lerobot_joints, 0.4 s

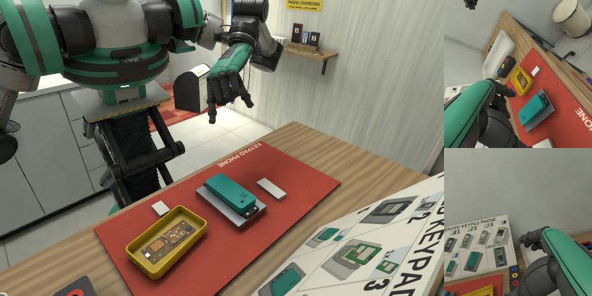R joints 2 29 54 139 78 -78 37, 406 -345 274, 51 66 -55, 86 -39 33, 96, tips 15 -12 123, 21 106 124, 4 106 125, -13 107 122, -28 104 102. L joints 63 48 -39 122 80 -79 -31, 463 89 176, 34 3 -94, -8 100 0, 71, tips 15 12 123, 15 -104 124, 7 -43 74, -10 -40 66, -21 -39 60. Torso joints 212. Base. Camera 871 -253 425, -66 51 -55, 61 79 0
{"right_j1.pos": 2.4, "right_j2.pos": 28.5, "right_j3.pos": 54.4, "right_j4.pos": 139.2, "right_j5.pos": 77.7, "right_j6.pos": -77.8, "right_j7.pos": 37.4, "right_grip.pos": 100, "right_thumb_x.pos": 15.0, "right_thumb_y.pos": -12.0, "right_thumb_z.pos": 123.1, "right_index_x.pos": 21.1, "right_index_y.pos": 105.6, "right_index_z.pos": 124.2, "right_middle_x.pos": 4.0, "right_middle_y.pos": 106.3, "right_middle_z.pos": 125.3, "right_ring_x.pos": -12.5, "right_ring_y.pos": 106.7, "right_ring_z.pos": 121.6, "right_little_x.pos": -28.1, "right_little_y.pos": 104.4, "right_little_z.pos": 102.2, "left_j1.pos": 63.4, "left_j2.pos": 47.6, "left_j3.pos": -39.2, "left_j4.pos": 122.3, "left_j5.pos": 79.9, "left_j6.pos": -79.4, "left_j7.pos": -30.5, "left_grip.pos": 74, "left_thumb_x.pos": 15.2, "left_thumb_y.pos": 12.4, "left_thumb_z.pos": 123.0, "left_index_x.pos": 15.3, "left_index_y.pos": -104.1, "left_index_z.pos": 124.3, "left_middle_x.pos": 6.5, "left_middle_y.pos": -43.4, "left_middle_z.pos": 74.4, "left_ring_x.pos": -9.9, "left_ring_y.pos": -40.1, "left_ring_z.pos": 65.8, "left_little_x.pos": -21.3, "left_little_y.pos": -39.4, "left_little_z.pos": 59.9, "t1.pos": 212.2, "forward.pos": 0.0, "left.pos": 0.0, "turn_left.pos": 0.0}

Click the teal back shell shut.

{"done": true}
